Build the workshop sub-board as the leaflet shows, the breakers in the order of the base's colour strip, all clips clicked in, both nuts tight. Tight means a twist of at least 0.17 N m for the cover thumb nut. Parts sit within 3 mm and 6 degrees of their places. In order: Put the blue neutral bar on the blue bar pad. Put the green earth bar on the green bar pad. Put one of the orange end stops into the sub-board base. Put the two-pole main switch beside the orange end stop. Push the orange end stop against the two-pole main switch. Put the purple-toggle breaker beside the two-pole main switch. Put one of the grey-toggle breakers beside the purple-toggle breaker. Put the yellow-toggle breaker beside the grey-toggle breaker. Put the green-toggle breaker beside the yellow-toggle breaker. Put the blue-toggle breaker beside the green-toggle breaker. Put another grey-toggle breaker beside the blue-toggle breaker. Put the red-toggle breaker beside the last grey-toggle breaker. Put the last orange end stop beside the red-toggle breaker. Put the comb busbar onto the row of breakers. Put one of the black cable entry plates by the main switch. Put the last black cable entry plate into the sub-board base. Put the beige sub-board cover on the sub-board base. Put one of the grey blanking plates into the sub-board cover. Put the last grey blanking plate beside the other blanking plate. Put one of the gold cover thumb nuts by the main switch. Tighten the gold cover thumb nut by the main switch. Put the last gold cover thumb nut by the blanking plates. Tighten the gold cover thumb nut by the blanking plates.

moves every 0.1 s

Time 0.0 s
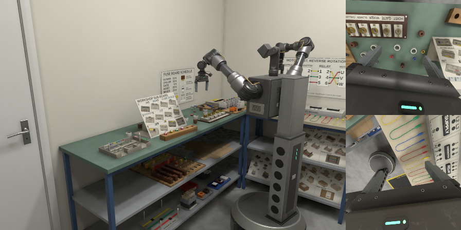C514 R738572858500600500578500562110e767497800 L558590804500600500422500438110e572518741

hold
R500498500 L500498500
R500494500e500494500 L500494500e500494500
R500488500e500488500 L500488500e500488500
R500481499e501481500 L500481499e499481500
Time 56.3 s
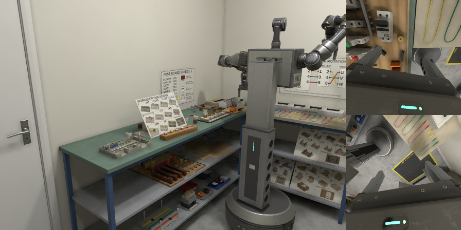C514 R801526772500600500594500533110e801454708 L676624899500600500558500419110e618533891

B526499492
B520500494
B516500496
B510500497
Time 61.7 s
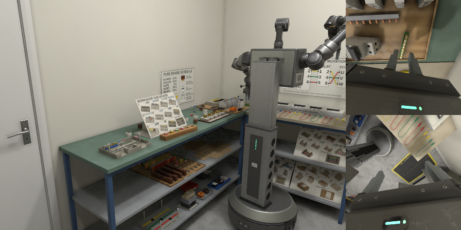C514 R807526776500600500595500531110e808454713 L695639938500600499582500557028e655542902

L500515499
L500506500
L499502500
hold
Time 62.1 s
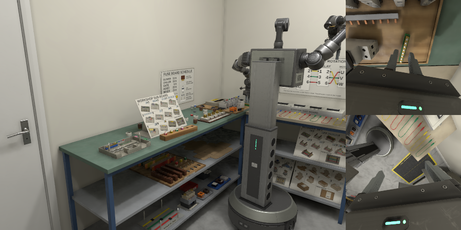C514 R807526776500600500595500531110e808454713 L695644938500600500582500557028e656544902

hold
hold
L500505501
L499510501
L499513501
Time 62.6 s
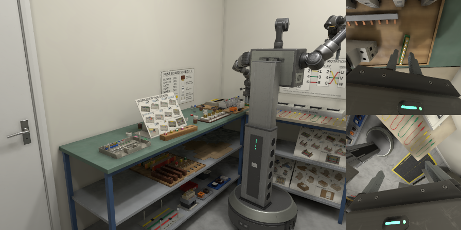C514 R807526776500600500595500531110e808454713 L694647938500600500582500557028e657545901

L499512500
hold
hold
L500500500
L500500500500500500472
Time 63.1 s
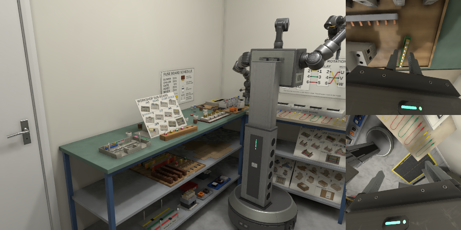C514 R807526776500600500595500531110e808454713 L694649938500600500582500557028e658547901

hold
hold
hold
hold
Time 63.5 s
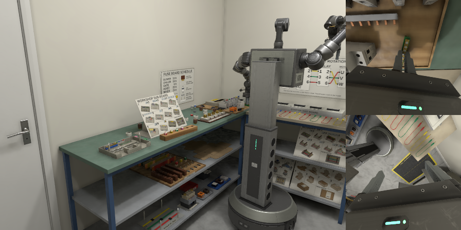C514 R807526776500600500595500531110e808454713 L694649938500600500582500557007e658547901

hold
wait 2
L500492500
L501483500
L501468500
